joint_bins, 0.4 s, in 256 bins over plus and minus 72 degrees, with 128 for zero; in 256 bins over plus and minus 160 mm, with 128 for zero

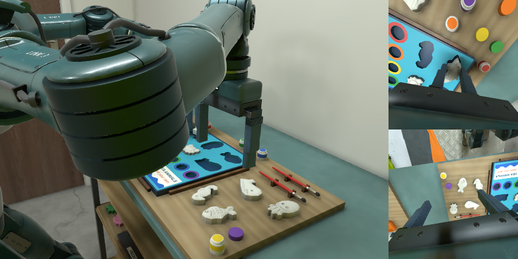R joints 115 86 -104 123 -82 99 -143, 338 -373 199, 0 0 -100, 0 100 0, 110. L joints 95 2 -116 54 110 -72 146, 567 22 68, 0 0 -100, 99 14 0, 31. Torso joints 392. Base. Camera 3 -742 431, 55 75 -38, 81 -59 1

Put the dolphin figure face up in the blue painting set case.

128 128 128 128 128 128 128 255 127 127 128 126 128 128 128 53 128 128 128 128
